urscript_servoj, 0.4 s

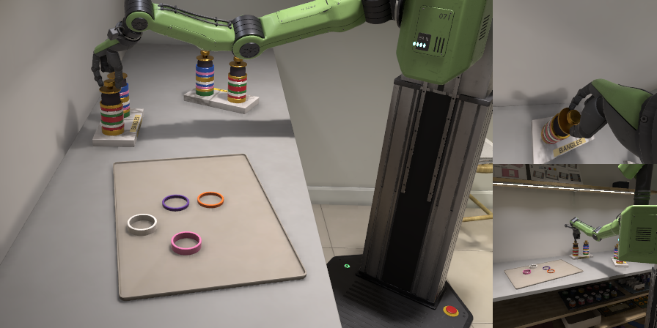R joints 50 50 51 -89 55, 495 -693 962, 0 0 -100, -3 -100 0, 16, tips 6 25 125, 25 69 125, 7 44 69, -10 42 62. Torso joints 657. Base. Camera 1401 348 1450, -74 -49 -47, -57 82 5
servoj([0.8784, 0.8813, 0.8852, -1.5570, 0.9568])
rq_move(212)
set_thumb([0.006, 0.025, 0.125])
set_index([0.025, 0.069, 0.125])
set_middle([0.007, 0.044, 0.069])
set_ring([-0.010, 0.042, 0.062])
set_torso([0.657])
set_base([0.000, 0.000, 0.0000])

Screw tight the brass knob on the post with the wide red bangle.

rq_move(255)
set_thumb([0.010, 0.047, 0.122])
set_index([0.024, 0.047, 0.120])
set_middle([0.007, 0.044, 0.068])
set_ring([-0.010, 0.042, 0.061])
set_base([0.000, 0.000, -0.0004])
